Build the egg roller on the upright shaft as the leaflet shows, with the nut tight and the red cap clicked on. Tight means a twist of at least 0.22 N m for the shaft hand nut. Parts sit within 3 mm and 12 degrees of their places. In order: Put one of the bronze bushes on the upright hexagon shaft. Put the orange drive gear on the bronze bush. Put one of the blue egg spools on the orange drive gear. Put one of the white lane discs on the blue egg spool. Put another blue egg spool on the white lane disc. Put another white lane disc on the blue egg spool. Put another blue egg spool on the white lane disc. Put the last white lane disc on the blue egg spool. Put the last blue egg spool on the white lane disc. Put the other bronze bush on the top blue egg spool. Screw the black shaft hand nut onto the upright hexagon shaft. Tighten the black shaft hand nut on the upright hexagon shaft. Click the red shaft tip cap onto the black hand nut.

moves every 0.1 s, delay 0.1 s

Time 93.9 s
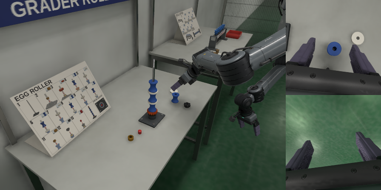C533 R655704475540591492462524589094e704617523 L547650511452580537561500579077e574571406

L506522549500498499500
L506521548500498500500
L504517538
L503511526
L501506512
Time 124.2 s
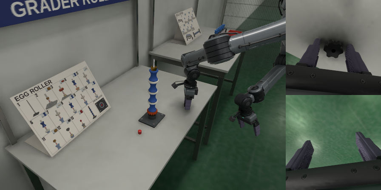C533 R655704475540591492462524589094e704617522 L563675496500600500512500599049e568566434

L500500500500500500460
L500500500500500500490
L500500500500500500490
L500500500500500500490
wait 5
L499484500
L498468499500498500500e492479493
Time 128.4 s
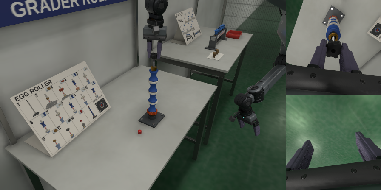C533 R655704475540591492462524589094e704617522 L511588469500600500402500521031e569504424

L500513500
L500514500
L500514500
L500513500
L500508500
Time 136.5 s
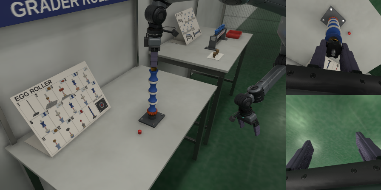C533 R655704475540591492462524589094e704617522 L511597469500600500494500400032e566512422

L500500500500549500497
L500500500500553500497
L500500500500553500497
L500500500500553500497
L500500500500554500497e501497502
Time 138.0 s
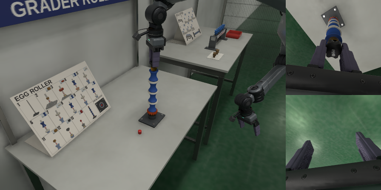C533 R656704475540591492462524589094e704617522 L511597469500600500480500598032e568507424

L500499500500554499500e500501501
L500499500500553500497
L500499500500553500500e500499500
L500499500500554500500
L500499500500554500500e500500500
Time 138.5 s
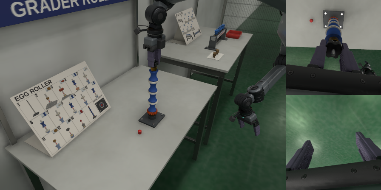C533 R656704475540591492462524589094e704617522 L511597469500600500573500568032e568506424

L500499500500553500500e498504501
L500499500500553500500
L500499500500553500500e500499501
L500499500500553500500
L500499500500541500497
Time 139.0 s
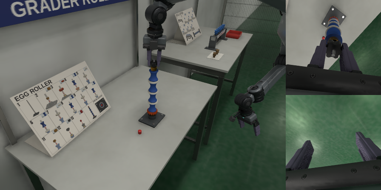C533 R655704475540591492462524589094e704617522 L511597469500600500596500473032e568506424

L500499500500520500500
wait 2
L500499500500500500497
L500499500500500500497
L500498501500500500497
L500498501500500500497
L500498501500500500497
L500498501500500500497
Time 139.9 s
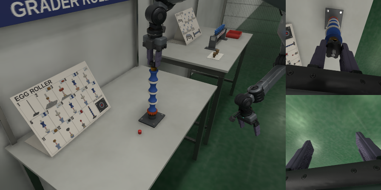C533 R656704475540591492462524589094e704617522 L511597469500600500579500439032e568505425

L500498501500500500497
hold
L500498501500500500515
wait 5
L501500499500488499500
L501500499500466500500
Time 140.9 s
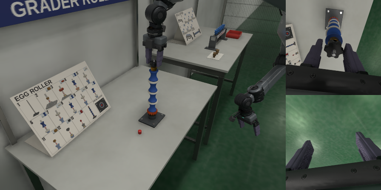C533 R655704475540591492462524589094e704617522 L511596469500600500581500441047e568504425

L500500499500452500500
L499500500500448500500
L499501500499447500500
L500500500499447500500
L500500500500448500500e499504498
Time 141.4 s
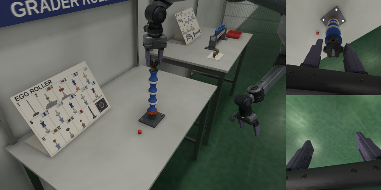C533 R655704475540591492462524589094e704617522 L511596469500600499596500529047e567510423

L500500500500448500500
L500500500500447500500e501498499
L500500500500447500500
L500499500500448501500e500499499
L500501500500448500500e500499500
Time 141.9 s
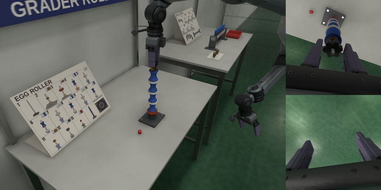C533 R655704475540591492462524589094e704617522 L511596469500600500527500596047e566511423

L500500500500447500500e500499501
L500500500500447500500e500500500
L500500500500448500500e500500500
L500500500500448500500e500499501
L500500500499447500500
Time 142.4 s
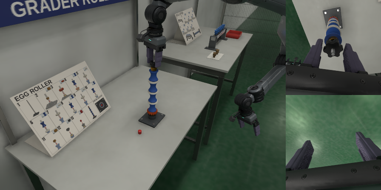C533 R655704475540591492462524589094e704617522 L511596469500600500433500575047e566511422

L500500500499447500500e500500501
L501500500500448500500e500499500
L500499500500448500500e501498500
L500500500500447500500
L500500500500447500500e500500500
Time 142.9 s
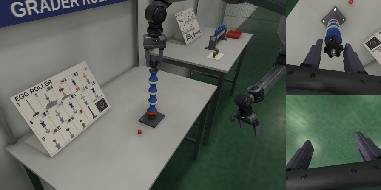C533 R655704475540591492462524589094e704617522 L511596469500600500401500483047e566511423

L500501499500448500500e501497500
L500499500500448500500e501498500
L500500500500447500500e500500500
L500500500500447500500e500500499
L500500500500460500500
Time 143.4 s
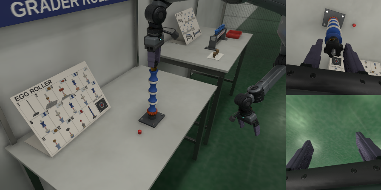C533 R656704475540591492462524589094e704617523 L511596469500600500462500408047e566511423

L500500500500481500500
hold
hold
L500500500500500500497
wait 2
L500500500500500500497
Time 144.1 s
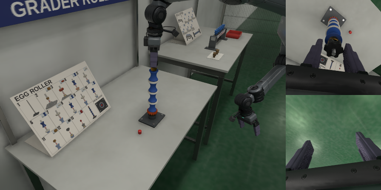C533 R655704475540591492462524589094e704617522 L511596469500600500488500401047e566512422

L500500500500500500497
hold
L500500500500500500497
hold
L500500500500500500497
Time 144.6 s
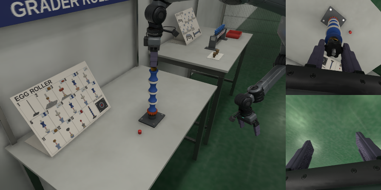C533 R655704475540591492462524589094e704617522 L511596469500600500488500401038e566512422

hold
L500500500500500500497
hold
L500500500500500500497
hold
L500500500500500500497
L500500501500500500497
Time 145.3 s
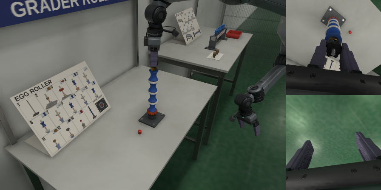C533 R655704475540591492462524589094e704617522 L511596469500600500488500401032e566512422

L500500501500512500497
L500500501500534500497
L500500500500548500497e503490503
L500500501500552500497
L500500501500553500497
